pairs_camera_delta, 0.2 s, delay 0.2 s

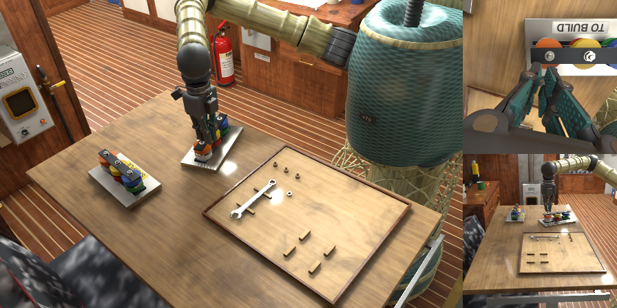R -71 -54 1135, 9 76 64, 64 -54 55, 8. Camera 1653, -9 -76 -64

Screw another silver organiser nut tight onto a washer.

position x=-21 y=-6 z=+29 rotation rx=-0.3 ry=-7.4 rz=-5.7 grip=-3
